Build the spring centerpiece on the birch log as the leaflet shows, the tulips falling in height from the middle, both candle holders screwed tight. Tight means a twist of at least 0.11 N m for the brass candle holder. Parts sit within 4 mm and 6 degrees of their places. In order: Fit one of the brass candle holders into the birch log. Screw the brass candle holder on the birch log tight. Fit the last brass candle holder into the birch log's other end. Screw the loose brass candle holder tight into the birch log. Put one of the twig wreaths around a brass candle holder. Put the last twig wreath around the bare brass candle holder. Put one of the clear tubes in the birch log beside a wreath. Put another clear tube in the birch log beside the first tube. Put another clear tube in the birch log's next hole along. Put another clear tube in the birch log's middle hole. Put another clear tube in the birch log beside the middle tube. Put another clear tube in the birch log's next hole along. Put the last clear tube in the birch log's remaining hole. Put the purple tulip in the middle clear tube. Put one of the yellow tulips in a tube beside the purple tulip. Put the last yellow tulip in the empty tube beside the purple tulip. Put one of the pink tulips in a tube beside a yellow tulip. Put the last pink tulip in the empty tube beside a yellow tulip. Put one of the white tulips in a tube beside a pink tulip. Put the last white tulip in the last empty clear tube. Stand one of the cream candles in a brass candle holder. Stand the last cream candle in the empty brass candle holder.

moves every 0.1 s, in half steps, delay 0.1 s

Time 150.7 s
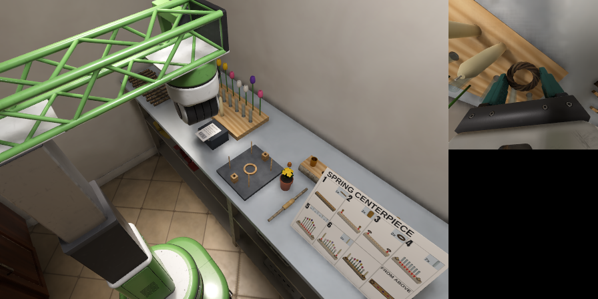C550 R456742555500600501401500511066e437657480

R525382475
R544410456
R562444440e467464491
R578478423e477478492
R591496410e485488493
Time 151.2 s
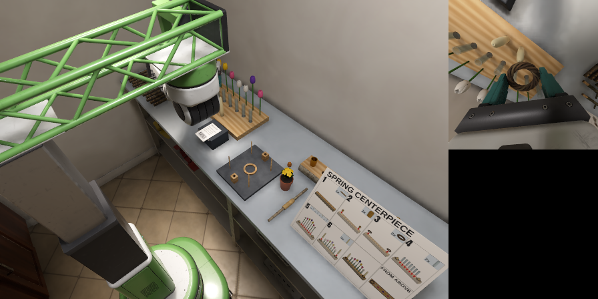C550 R467720545500600501401500511066e423642478

R600504402e500502500
R600504400e511502506
R600506400e520504511
R600506402e532504517
R600506402
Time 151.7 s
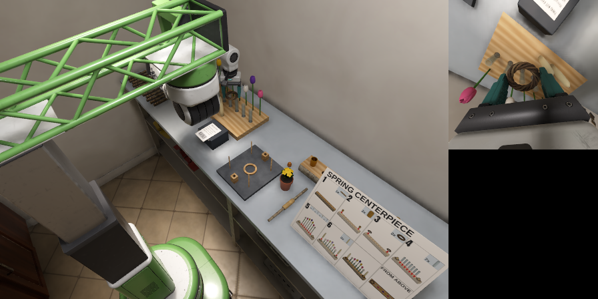C550 R492721519500600500401500511066e423641478

R600504402
R598504402e560514524
R598504402e570512525
R597504404e580514524
R599504404e590520521
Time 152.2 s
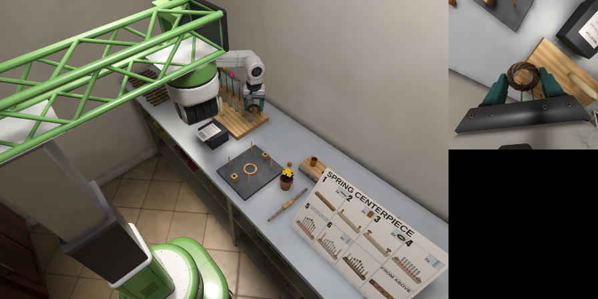C550 R519722493500600500401500511066e437644484

R598504402e597522517
R598504402e606522512
R597506404e610524505
R597506404e617524497
R597510404e620524489
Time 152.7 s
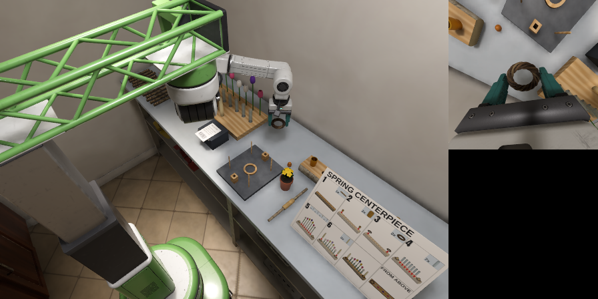C550 R545724467500600500401500511066e464649488

R597512404e623524479
R595518403e622526469
R592526406e617526459
R585540414e604530452
R573550427e586534450
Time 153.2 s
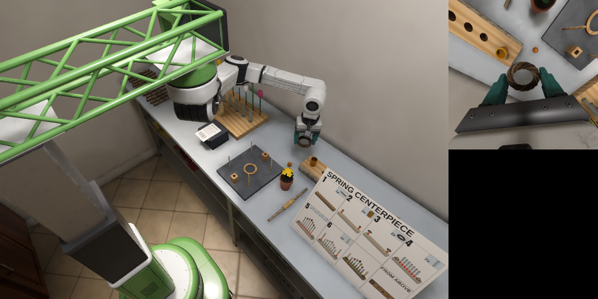C550 R570729442499600500401499511066e496656482

R547552452e555532461
R525546475
R511530493
R503514499
R499504502
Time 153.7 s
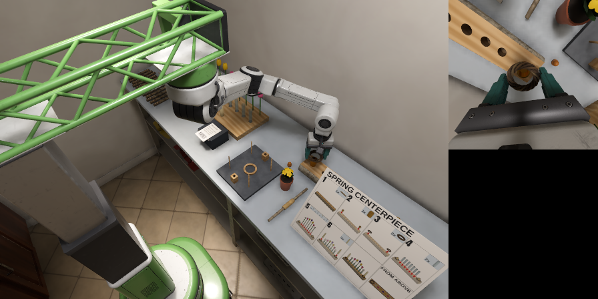C550 R580740433500600500401500511066e510663473

hold
hold
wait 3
R499504497
R499510497
R498516499
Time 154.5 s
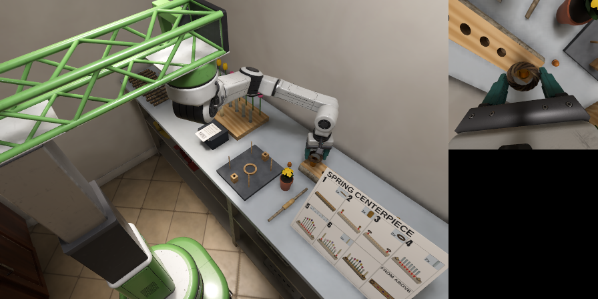C550 R579741433500600500401500511066e509664473

R498520499
R500526500
R500528500
R500532500
R499534497e503510491
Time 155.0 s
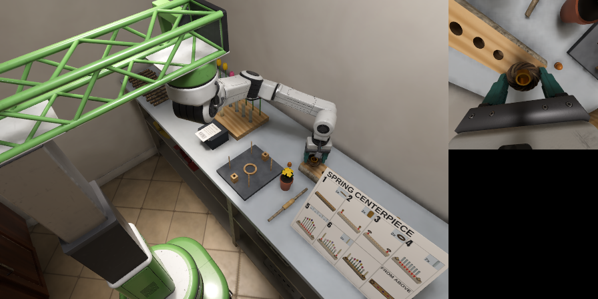C550 R579747433500600500401500511066e509667471

R500528500
R500518500
hold
hold
R500500500
